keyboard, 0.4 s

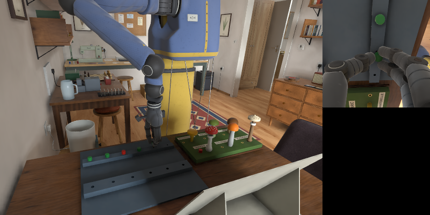R -21 476 790, 1 99 12, -38 -11 92, 4, tips 0 -13 177, 15 13 178, -15 14 179. Base. Camera 1293, 1 36 93, 100 -3 0

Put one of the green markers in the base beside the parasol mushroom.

> d23 r56 w3 q1 x4 thumb 0 2 -1 index 0 -1 -1 middle 0 -2 -1
